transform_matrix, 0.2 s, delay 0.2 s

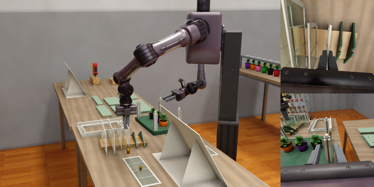R 294 -277 128, 78 56 -26, 59 -81 0, 34. L 434 227 104, 0 0 -100, -90 -43 0, 3. Base. Camera -29 1832 732, 22 -94 -26, -97 -23 -1
right matrix: 0.212 0.586 0.782 0.294 0.156 -0.810 0.565 -0.277 0.965 0.003 -0.263 0.128; gripper: 0.034
left matrix: 0.431 -0.902 -0.001 0.434 -0.902 -0.431 0.000 0.227 -0.001 0.001 -1.000 0.104; gripper: 0.003
base: 0.000 0.000 0.000

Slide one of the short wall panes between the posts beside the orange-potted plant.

left matrix: 0.381 -0.925 -0.001 0.431 -0.925 -0.381 0.001 0.224 -0.001 0.000 -1.000 0.151; gripper: 0.000
